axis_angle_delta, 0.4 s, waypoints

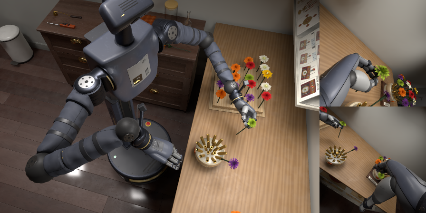R 442 -220 1240, 0 -1 -100, 87 49 0, 96, tips 15 -12 123, 21 106 124, 4 106 125, -13 107 122, -28 104 102. L 605 234 1030, 47 -88 0, -82 -44 36, 4, tips 14 -36 124, 23 -55 125, 6 -55 125, -10 -43 56, -22 -42 51. Base. Camera 650 -461 2076, -36 40 -84, 75 66 -1

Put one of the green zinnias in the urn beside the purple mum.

right position: 0.0 0.0 0.0; rotation: 0.71 0.68 0.17 0.1; thumb: 0.0 0.0 0.0
left position: 5.7 -10.1 -2.1; rotation: -0.22 0.40 -0.89 28.1; gripper: 0.0; thumb: 0.2 -0.9 -0.3; index: -0.1 0.5 -0.2; middle: 0.0 0.4 -0.2; ring: 0.0 0.0 0.0; little: 0.1 0.1 0.1
